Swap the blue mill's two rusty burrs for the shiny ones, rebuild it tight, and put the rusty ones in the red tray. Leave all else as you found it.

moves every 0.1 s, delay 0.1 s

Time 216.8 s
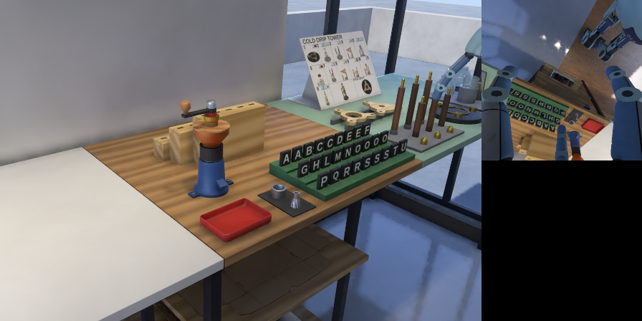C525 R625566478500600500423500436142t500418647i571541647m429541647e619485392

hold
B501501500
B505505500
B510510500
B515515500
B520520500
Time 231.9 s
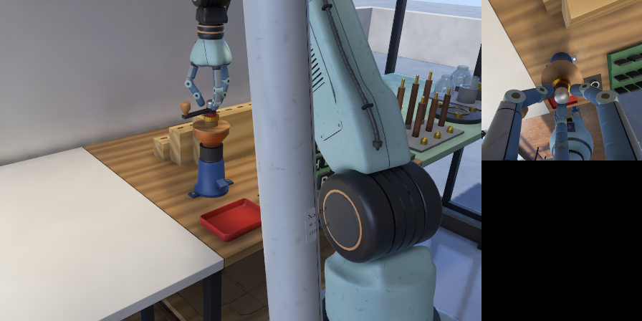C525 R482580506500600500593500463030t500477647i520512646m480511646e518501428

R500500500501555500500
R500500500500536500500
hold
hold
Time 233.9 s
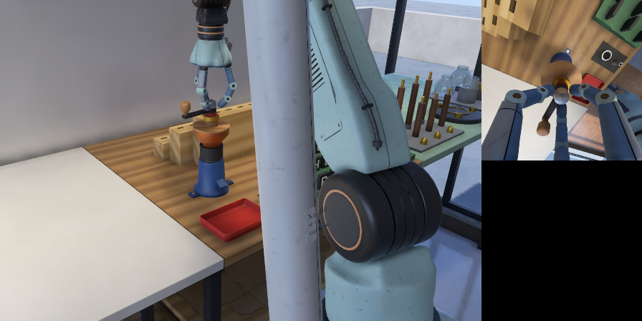C525 R482581505500600500562500422024t500480647i517510647m483510646e518501428

R500500500500494500500t500505500i496498500m504498500
R500500500500476500500t500499500i496498500m504498500
R500500500500456500500t500503499i497498499m503499499
R500500500500445500500t500507497i492495496m508496496
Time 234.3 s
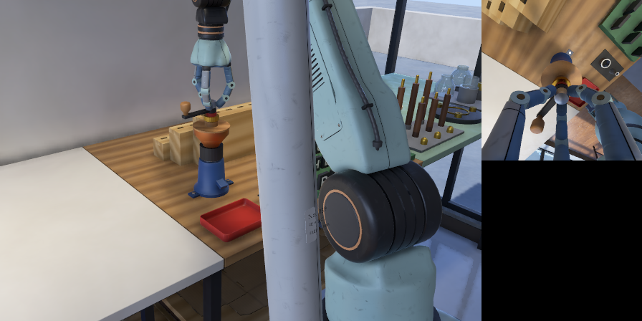C525 R482580506500600500585500447021t500481647i515510647m484509647e518501428

R500500500500440500500t500512495i488492493m513494493
R500500500499439500500i487491492m513493493
R500500500499439500500t500511495m513493493
R500500500500441500500
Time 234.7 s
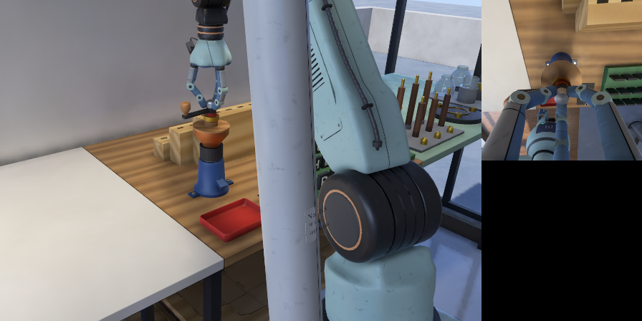C525 R482581506500600500594500534018t500483647i514509646m485508646e518501428

R500499500500440500500
R500499500500440500500
R500500500499439500500
R500500500499439500500
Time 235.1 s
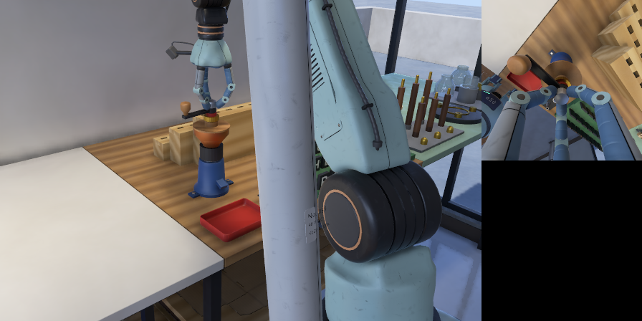C525 R482581506500600500533500594018t500483647i514509646m485508646e518501428

R500500500500440500500
R500500500500439500500
R500500500500440500500
R500500500499440500500
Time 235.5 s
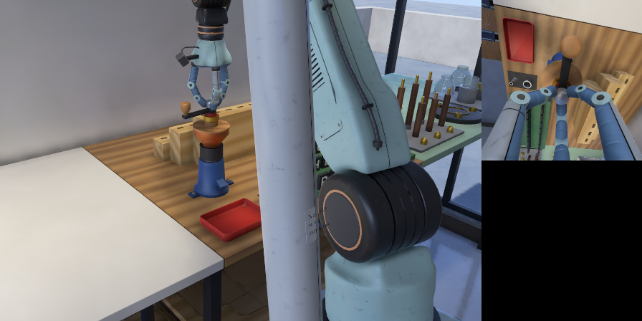C525 R482581506500600500447500585018t500483647i514509646m485508646e518501428

R500500500499439500500
R500500500500439500500i489490493m513494493
R500500500500439500500
R500500500500440500500
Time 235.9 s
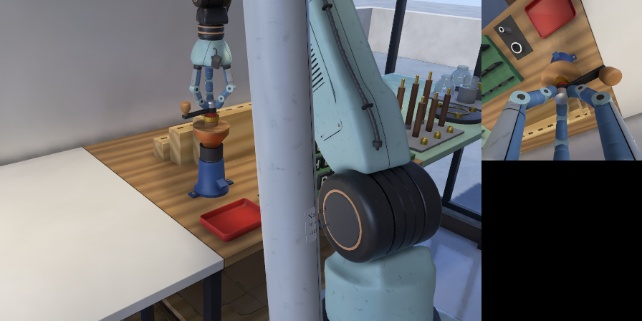C525 R482581506499600500401500510018t500483647i515508646m485509646e518501428

R500500500500440500500
R501500500500440500500
R501500500500439500500
R500500500500441500500
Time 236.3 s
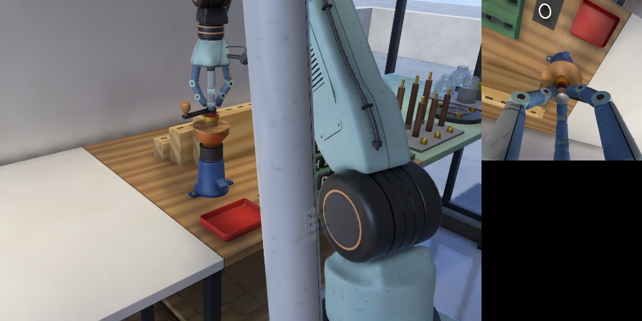C525 R482581506499600500430499429018t500483646i515508646m486509646e518501428

R500500500500440500500
R500500500500439500500i487492493m512493494
R500500500500444500500
R501500500500465500500
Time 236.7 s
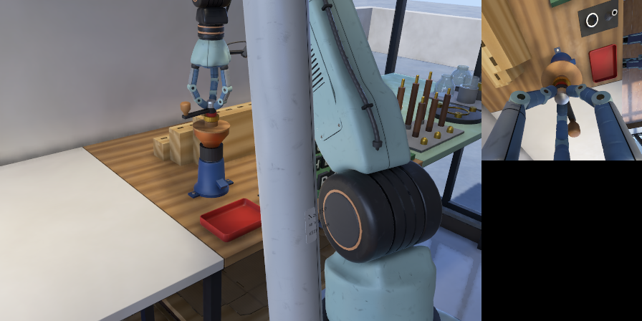C525 R482581506500600500510500400018t500483647i515508646m486509646e518501428

R500500500500487500500
R500500500
hold
hold
R500500500500502500500t500505498i494495497m506496497
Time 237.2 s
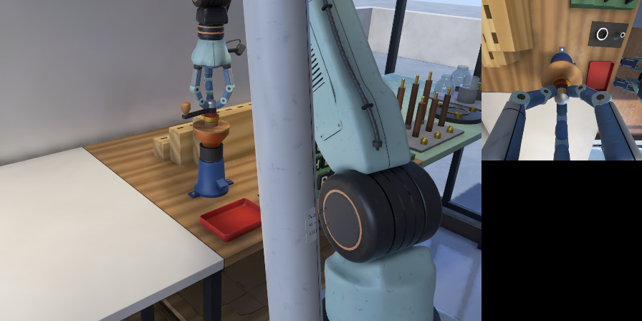C525 R482580506500600500521500402018t500483647i515509646m485509646e518501428

R500500500500506500500t500499500i499500500m501500500
R500500500500525500500t500498500i502501500m498501500
R500500500500546500500t500496500i503502500m496502500
R500500500500557500500t500496500i503503500m496502500
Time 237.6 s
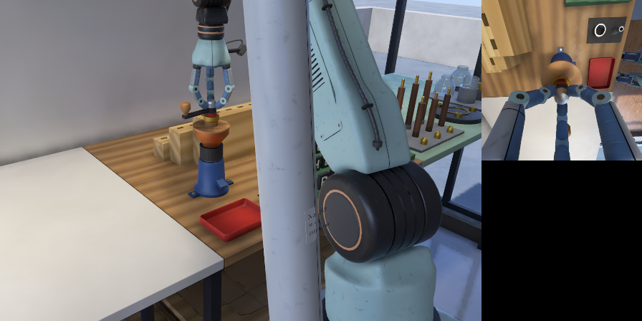C525 R482580506500600500495500400022t500480647i517509647m484510646e518501428

R500500500500560500500
R500500500500561500500i502501500
R500500500500561499500m499500500
R500500500500561499500m499500500
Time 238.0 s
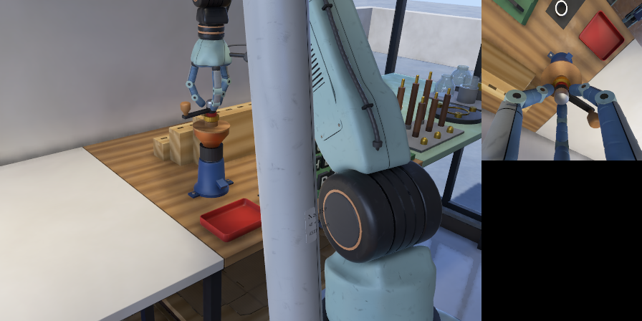C525 R482580506499600500420499440029t500477647i519511647m481512647e518501428

R500500500501561500500
R500500500501560500500
R500500500500561500500
R500501500500559500500
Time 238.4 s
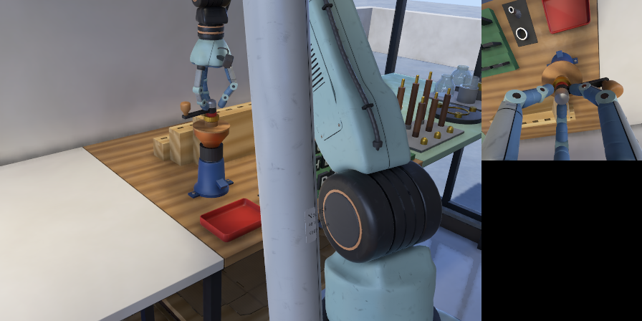C525 R482580505500600500403500526030t500477647i520511647m480512647e518501428

R500500500500560500500
R500500500501560500500
R500500500501561500500
R500500500500559500500
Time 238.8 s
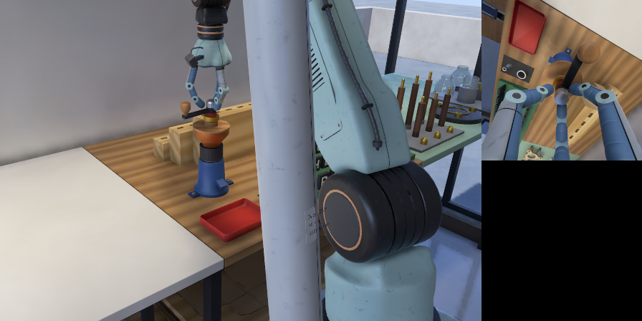C525 R482581506500600500460500591030t500477647i520511647m480512647e518501428

R500500500500561501500
R500500500501561500500
R500499500501561500500
R500500500501560500500
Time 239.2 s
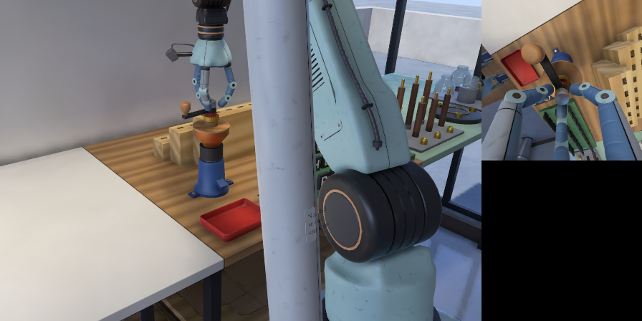C525 R482580506500600500547500588030t500477647i520511647m480512647e518501428

R500500500500559500500
R500500500500560500500
R500500500501560500500
R500500500501560500500
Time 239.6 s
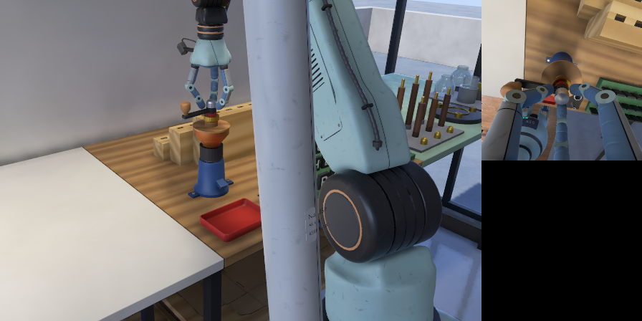C525 R482580506500600500598500518030t500477647i520511647m480512647e518501428

R500500500500560500500
R500500500500561500500
R500500500501556500500
R500500500501535500500
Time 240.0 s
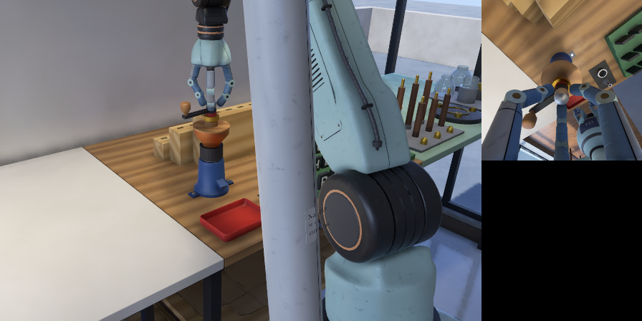C525 R482580506500600500576500435030t500477647i520511647m480512647e518501428

R500500500500513500500
hold
hold
hold
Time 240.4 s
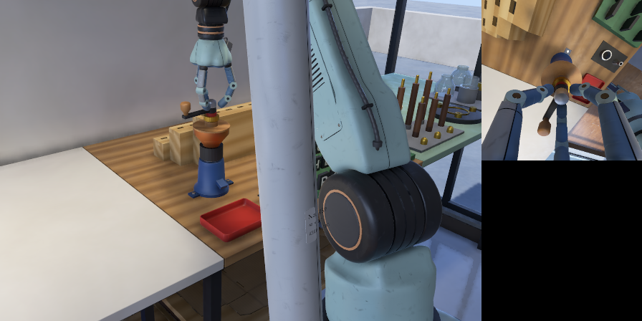C525 R482580506500600500561500421030t500477647i520511647m480512647e518501428

R500500500500499500500t500506500i495497500m504497500
R500500500500498500500
R500500500500497500500t500506500i495497500m505497500
R500500500500493500500t500501500i495497500m505498500
R500500500500476500500t500502499i498499499m501500499
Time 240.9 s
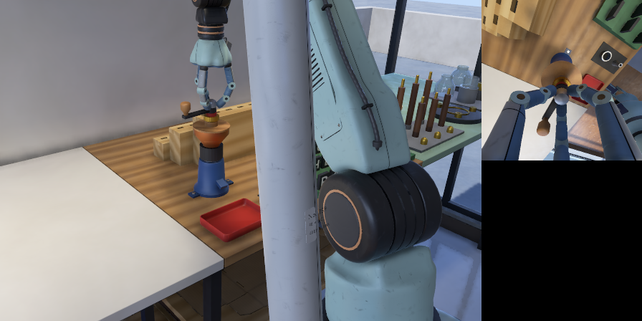C525 R482580506500600500564500423021t500482647i516509647m484509647e518501428

R500500500500456500500t500506497i493496496m506497497
R500500500499445500500t500511495i489493493m511494494
R500500500499441500500t500513494i486491492m515492492
R500500499500439500500
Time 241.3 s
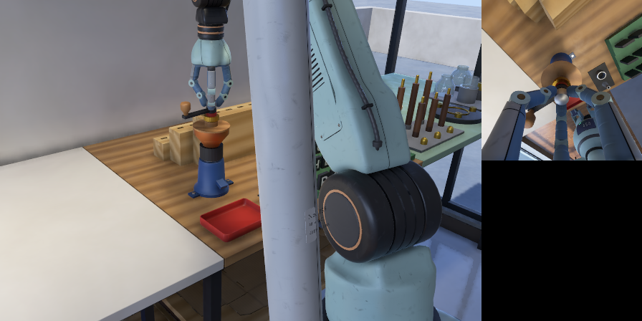C525 R482581506500600500598500478018t500483647i514509646m484508646e518501428

R500500499500440500500t500511495m514493493
R500500500499439500500
R500500500499440500500
R501499500500441500500
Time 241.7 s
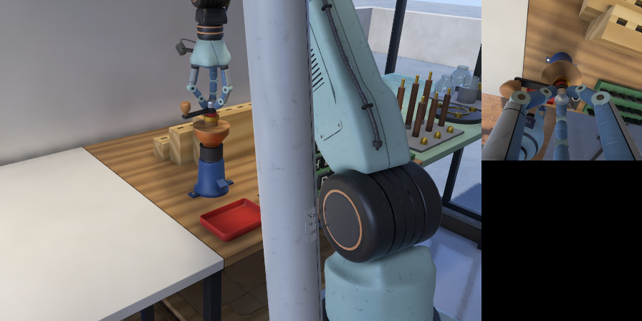C525 R482581506500600500578500563018t500483647i514509646m485508646e518501428

R501500500500439500500
R500500500499439500500
R500500500499439500500
R501500500500439500500
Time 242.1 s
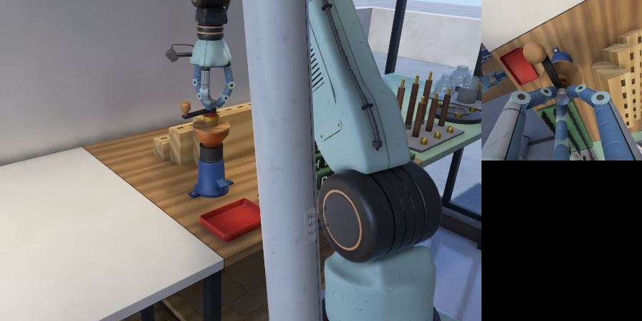C525 R482581506500600500499500600018t500483647i514509646m485508646e518501428

R501500500500440500500
R500500500500440500500
R500500500499439500500
R500500500499440500500
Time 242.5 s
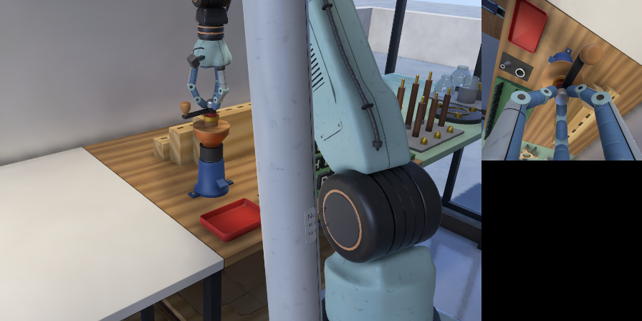C525 R482581505500600500421499562018t500483647i514509646m485508646e518501428

R500500500500440500500i487490493
R500500500500439500500
R500500500500439500500
R500500500500439500500
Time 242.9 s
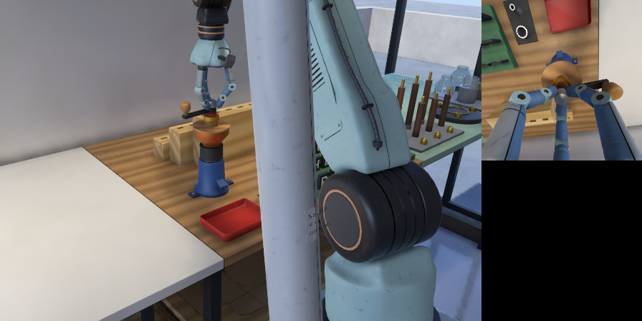C525 R482581506499600500402499478018t500483647i515508647m485508646e518501428

R500500500500439500500
R500500500500441500500
R500500500500440500500
R500500500500439500500
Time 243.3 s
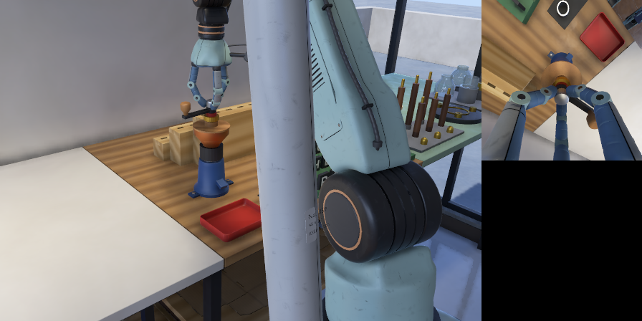C525 R482580506499600500457500410018t500483647i515508647m485508646e518501428

R500500500500444500500
R500500500500464500500
R500500500500487500500
hold
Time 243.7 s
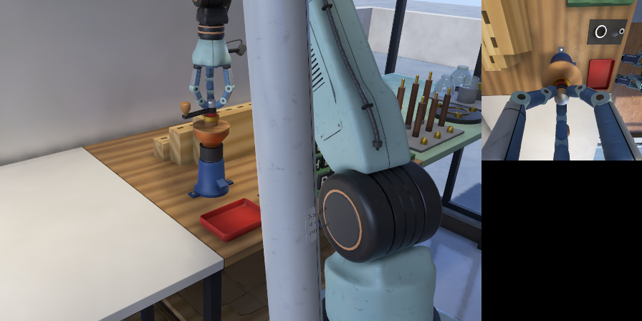C525 R482580506500600500520500402018t500483647i515508647m485508646e518501428

hold
hold
R500500500500501500500t500506498i493495497m507496497
R500500500500506500500t500501500i499500500m501500500
R500500500500526500500t500498500i502501500m498501500
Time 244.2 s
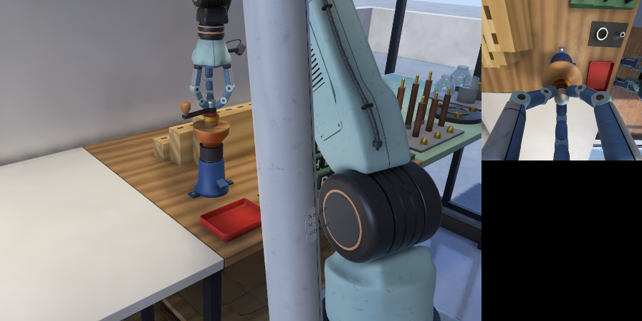C525 R482580506500600500519500402019t500483647i515508647m485509646e518501428

R500500500500546500500t500496500i503502500m496502500
R500501500500556500500t500495499i505503499m495502499
R500500500500559500500m496502500
R500500500500560500500i502502500m498501500
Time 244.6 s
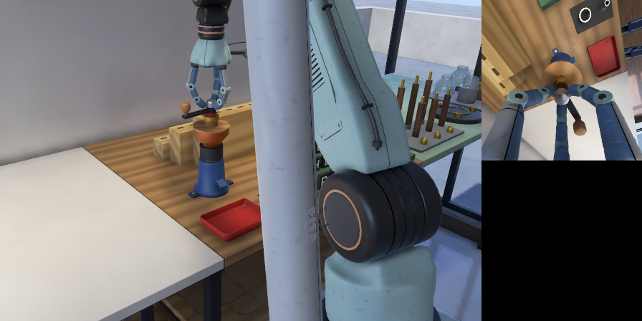C525 R482581506499600500454500411028t500478647i519510647m481511646e518501428

R500500500500561500500t500499500
R500500500500560499500
R500500500500560499500
R500500500501560500500
